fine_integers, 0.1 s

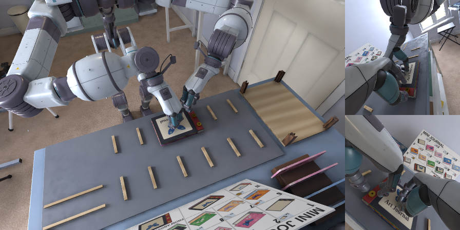R 729 60 848, 0 0 -100, 100 10 0, 0, tips 21 49 152, 33 69 154, 8 68 153. L 701 159 868, 8 -14 -99, -49 86 -16, 21, tips 21 -37 153, 33 -79 155, 9 -79 154. Base. Camera 1129 -100 1449, -56 23 -80, 41 91 -3
72899,5972,84778,21111,23262,78,0,2123,4895,15184,3329,6874,15386,838,6752,15318,70138,15877,86754,-7927,29851,-2382,2147,2142,-3672,15317,3346,-7853,15463,874,-7865,15403,0,0,0

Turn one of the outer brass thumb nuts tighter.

72892,5926,83382,21112,23269,-113,0,2232,5123,15137,3322,6824,15369,836,6796,15321,70115,15971,85554,-8070,29862,-2408,2175,2139,-3684,15317,3350,-7899,15433,956,-7810,15439,2,2,1
